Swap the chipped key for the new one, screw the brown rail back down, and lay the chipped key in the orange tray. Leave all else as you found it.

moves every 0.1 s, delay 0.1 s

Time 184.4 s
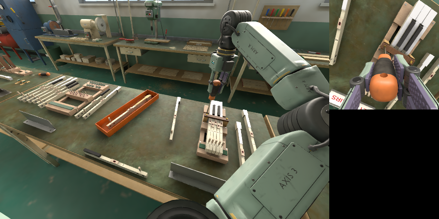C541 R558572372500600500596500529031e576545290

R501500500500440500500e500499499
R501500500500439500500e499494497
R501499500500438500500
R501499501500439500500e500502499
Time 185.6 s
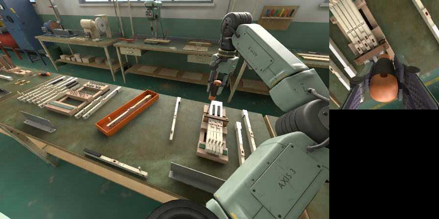C541 R559573372500600500436500577031e577547291

hold
R500502499500525500500
R500502499500549500500
R499502499500560500500
R499502499500562500500
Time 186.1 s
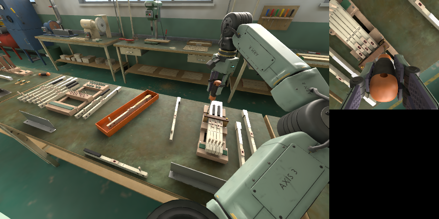C541 R559573372500600500463500593031e577546290

R499502499500561500500
R498502500500562500500
R499502501499562500500
R498502500500563500500
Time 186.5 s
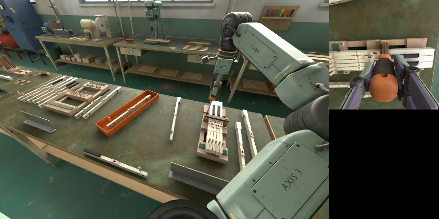C541 R558573372500600500547500588031e576542288

R499502501500562500500
R499502501500561500500
R499502501500562500500e497494499
R499502501500562500500
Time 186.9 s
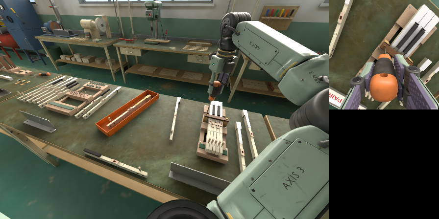C541 R558573372500600500598500519031e574537287

R499502502500562500500e500501501
R499502502500562500500
R499502502500561500500e500501502
R501502502500561501500e501504502
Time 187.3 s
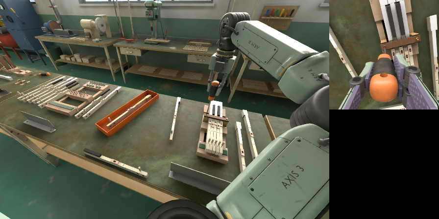C541 R557573372501600500577500436031e573535286

R502502502500562501500
R501502502500561500500e501503501
R501502501500561500500
R501502501500561500500e502504501
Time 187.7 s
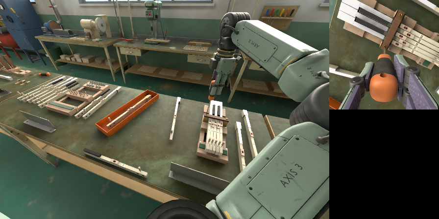C541 R558573373500600500499500400031e573536287

R502502501500561500500
R502501501500556500500
R502499501500536500500e498495498
R501496500500511500500
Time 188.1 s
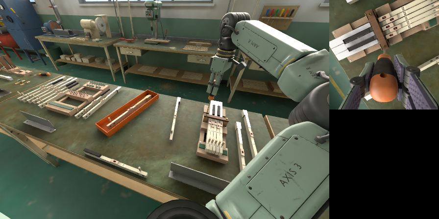C541 R558573373500600500424500435031e572534287

R500495499501478500500
R499497499501453500500
R498499500500442500500
R499500501500439500500
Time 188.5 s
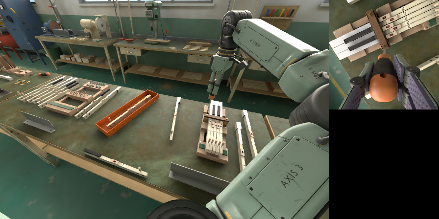C541 R558572373500600500439500421031e573536287

R499500500500439500500
R498500499500438500500
R499500499500439500500
R499500499500439500500
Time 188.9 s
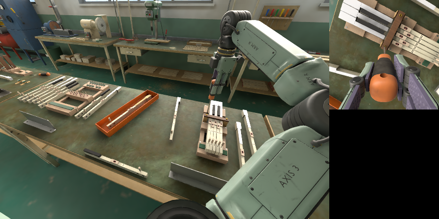C541 R558572373500600500521500402031e574541289

R499500498500440500500
R499500498500438500500
R500500498500439500500
R501500499500439500500e502505498
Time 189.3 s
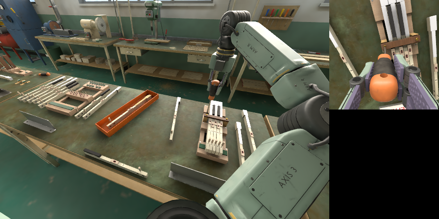C541 R557572372500600500589500455031e576545291

R501499499500440500500e500497496
R501499498500440500500
R501499499500439500500
R503500500500439501500e500498498
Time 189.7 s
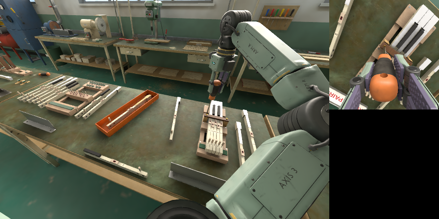C541 R558572372500600500592500540031e576545290

R503501500500438501500
R501500500500439500500
R501500502500439500500e498496500
R501500501500438500500
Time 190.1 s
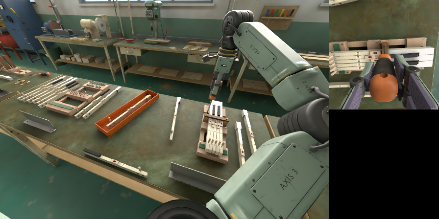C541 R559572372500600500529500596031e576546290

R502499500501439500500
R500500501501443500500e500499499
R500503501500463500500
R500505500e500496498
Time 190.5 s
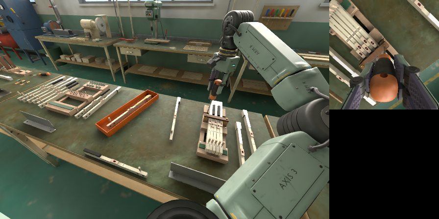C541 R559572372500600500446500584031e576545290

R501505500
R500502500500500500500
hold
hold
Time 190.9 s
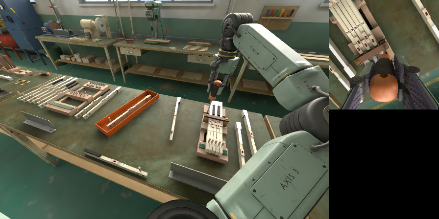C541 R559573372500600500435499576031e576545289

R500502499500524500500
R500502499500549500500
R500502500499561500500
R499502500499563500500
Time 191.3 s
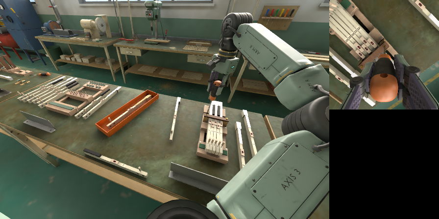C541 R559573372500600501463499593031e576543289

R499502499500562500500
R499502499500563500500
R498502499500562500500
R498502501499562500500e496492497
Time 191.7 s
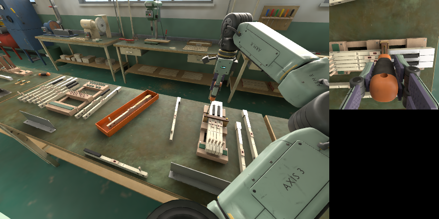C541 R559574372500600500548500588031e575538287

R499502501499562500500e498496499
R498502500500561500500e501502502
R498502500500561500500e501502501
R498502501500561500500e499500501
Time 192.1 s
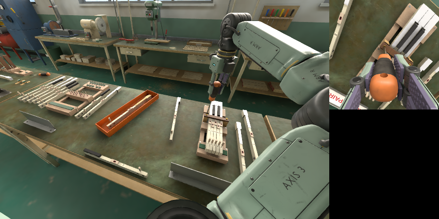C541 R558574372500600500598500518031e574536286

R499502503499562500500e499502503
R499502502500561500500
R499502502500561500500e501503502
R500502502500561500500
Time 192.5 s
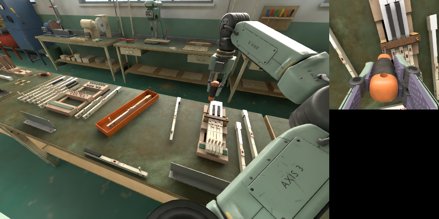C541 R558574372500600500576500435031e573536287

R501502502500562501500e499500502
R502502502500561501500e501503499
R501502502500562500500
R501502502500562500500e501502501
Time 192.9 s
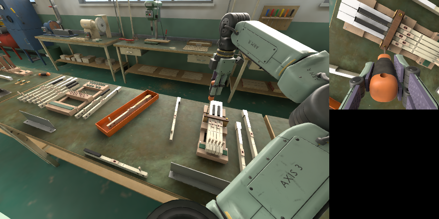C541 R558573373500600500499500400031e573536287

R502502501500561500500
R502501500501557500500
R502499500500537500500
R500496500500510499500
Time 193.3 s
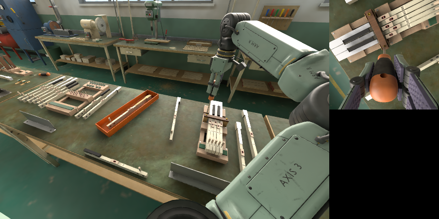C541 R558574373499600500423499436031e572534287

R499495500500480499500
R498496500500457499500
R499499500500446500500e506515506
R498500499500443500500
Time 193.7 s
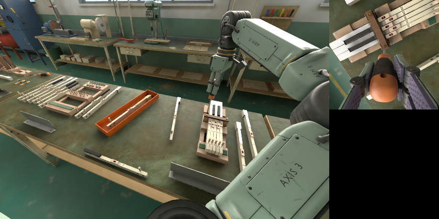C541 R558572373500600500436500423031e572534287

R499501499500443500500
R499500499500443500500
R499500498500444500500e502505502
R499500498500443500500
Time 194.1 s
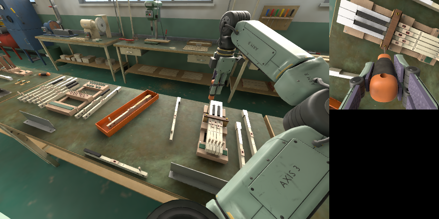C541 R558572373500600500512500401031e574540289

R500499499500444500500
R500500499500444500500
R500500498500443500500
R501500498500443500500
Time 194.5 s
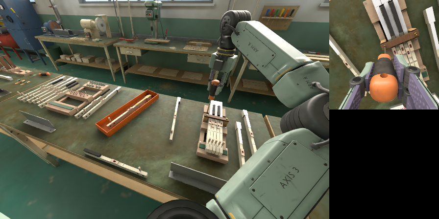C541 R557572372500600500580500440031e575543289

R501500500499443500500
R501500500500444500500e500499500
R501500499500444500500
R502500499500447500500
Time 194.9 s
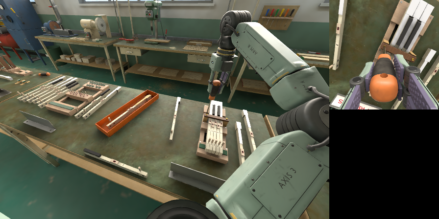C541 R558572372500600500598500518031e576545290

R500503500500466500500
R500506500
R500504500500498500500
hold
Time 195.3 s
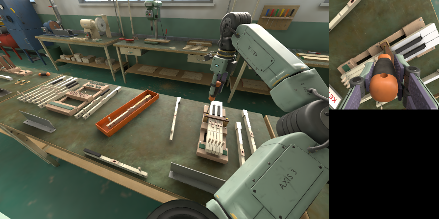C541 R558574371500600500577500563031e577547290

hold
R499502500500522500500
R499502500500544500500
R499502501500554500500
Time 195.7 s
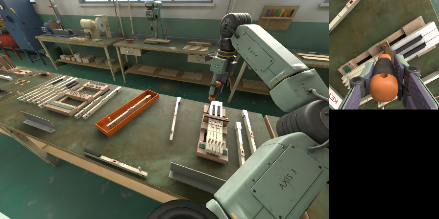C541 R558574372500600500584500554031e577547290

R500502501500557501500
R499502501500557500500
R499502501500556500500
R499502501500556500500
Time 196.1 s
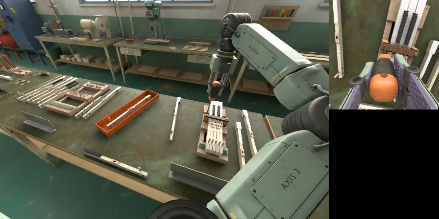C541 R558574372500600500598500479031e576543289

R501502502500555501500
R501502502500557501500
R500502502500558500500
R500502502500557500500
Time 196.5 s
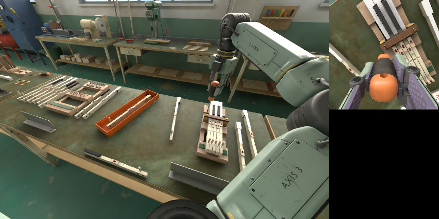C541 R558574372500600500554500416031e574538287

R501502502500558500500e499498500
R501502502500558500500
R501502501500554500500e500500500
R502502501500537500500
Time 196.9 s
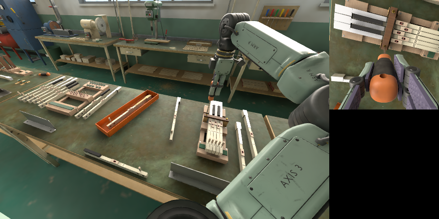C541 R558574373500600500480500402031e573536287

R501502501500517500500
hold
hold
R502493500500495500500
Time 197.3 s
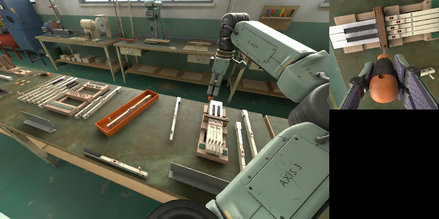C541 R558574373500600500451500413032e573535287

R503485500500485500500
R505484497501468500500
R507492497500453500500
R509498496500446500500
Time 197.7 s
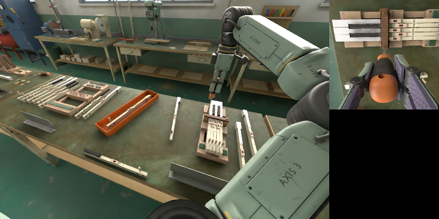C541 R559569373500600500472500404032e572535287

R510499496500445500500
R510499496500445500500
R510499496500445500500
R510500496500445500500
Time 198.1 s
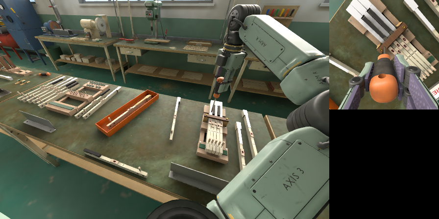C541 R563568371500600500549500413032e575539287

R510499496500444500500
R510498496500443500500
R510499496500444500500
R511499496500444500500e502499496
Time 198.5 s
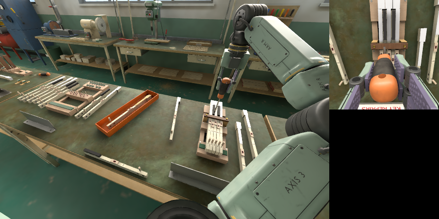C541 R567568369500600500597500474032e577543287

R511499496500445500500
R510498496500443500500
R510499496500443500500e503501496
R510500496500444500500e502497494
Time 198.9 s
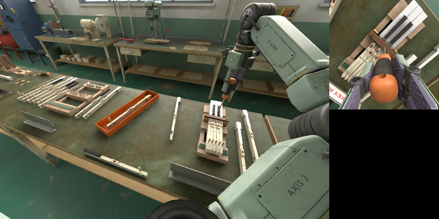C541 R571568368500600500586500552032e578544286

R510498496500444500500e501498495
R510499496500444500500
R510499496500444500500e502499494
R510499495500445500500e502497494
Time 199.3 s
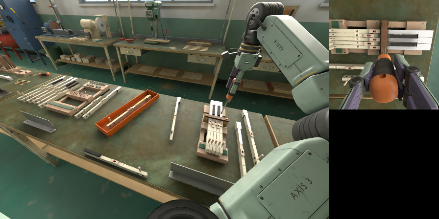C541 R576567366500600500522500598032e579544284

R510499496500445500500e502501496
R508504497500444500500e503504497
R506507498500449500500e502499494
R503505499500467500500
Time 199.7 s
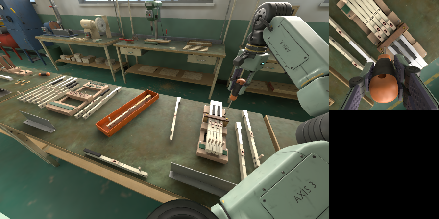C541 R580568364500600500446500584032e580544282

hold
R500500500500497500500
R500500500
hold
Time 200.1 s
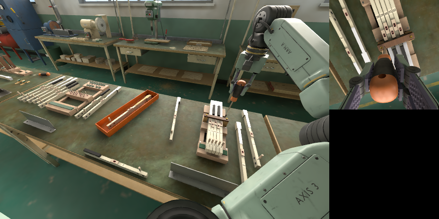C541 R580569364500600500423500564032e580543281

R500501500
R505503500500496500500
R510506500500492500500
R508507500500494500500
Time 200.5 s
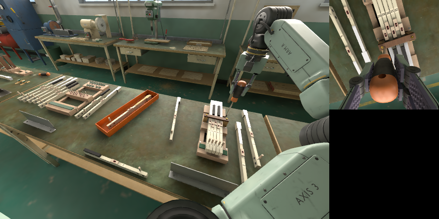C541 R582570364500600500421500561032e581544281

R503506500
R500505500
R500505500
hold
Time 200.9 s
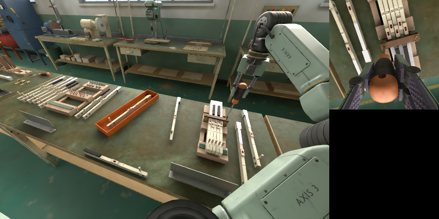C541 R583573364500600500419500558032e582546281

hold
R500502500500524500500
R500502498501549500500
R500502498501560500500
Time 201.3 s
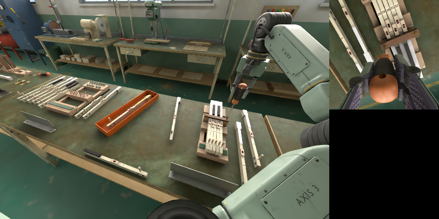C541 R583573364500600500434501575032e582545281

R501502499500562501500
R500502499500561501500
R499502499500561500500
R499502499500562500500
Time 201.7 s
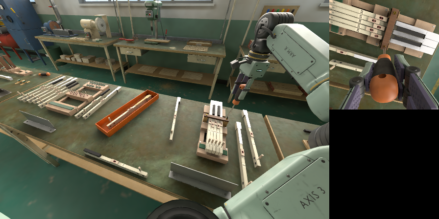C541 R583573363500600500516500599032e581542278

R498502499500563500500
R498502499500562500500
R498502501499561500500e493486497
R499502501499563501500e496493500
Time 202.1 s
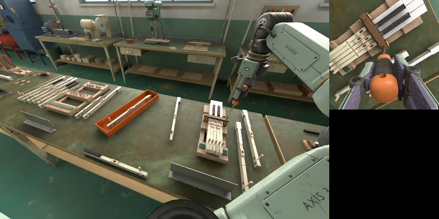C541 R583573363501600501587499550032e580538276

R499502500500563501500e499498501
R499502500500563501500e501502500
R499502501500561501500e501502502
R498502503499562500500
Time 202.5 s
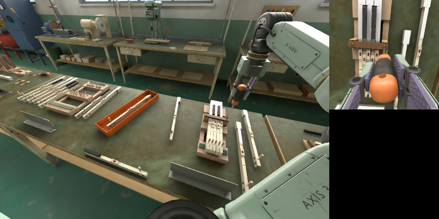C541 R582573363500600501593500462032e579536276

R498502501500562500500e500501502
R499502502500563500500
R501502502500561501500e501503501
R501502502500562501500e502504502
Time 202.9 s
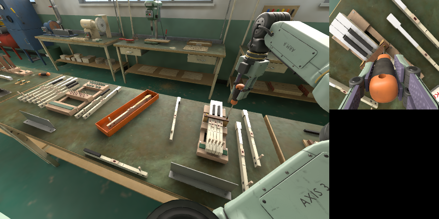C541 R582573364500600500529500404032e578535277

R501502502500561500500
R501502502500562500500e500501500
R501501501500558500500
R501499501500537500500
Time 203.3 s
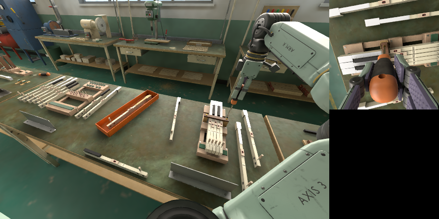C541 R582573364500600500444500417032e578536277

R500496500500510500500
R499495500500478500500
R499496498501453500500
R499499498501442500500e508514502
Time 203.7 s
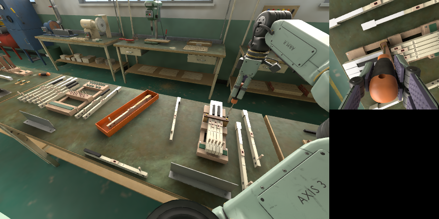C541 R582572364500600500444500417032e577535277

R499500499500439500500
R500500499500440500500
R500500499500438500500e502504501
R500500499500439500500
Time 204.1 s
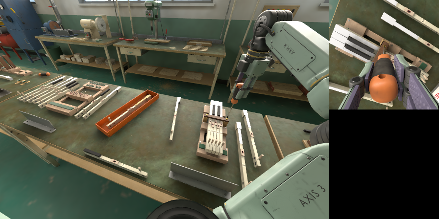C541 R582572363500600500527500404032e580540278

R500499499500438500500
R501500499500439500500
R501501499500440500500
R501500499500440500500
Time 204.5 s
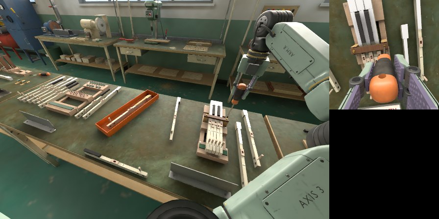C541 R582572363500600500592500460032e581543279

R501500499500440500500
R501500500500439500500
R501500500500439500500e499498498
R501499500500439500500
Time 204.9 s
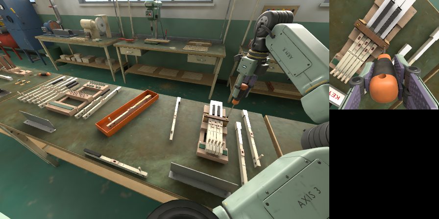C541 R583572363500600500589500545032e582546280

R502499500500439500500
R501500501500439500500e500501501
R501500501500438500500e499496499
R500499501500439500500
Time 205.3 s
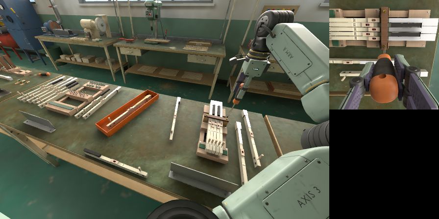C541 R583572363500600500522500598032e582546280

R500500501500440500500
R500501502500438500500e500502501
R499501502500442500500e498495499
R500502501500463500500
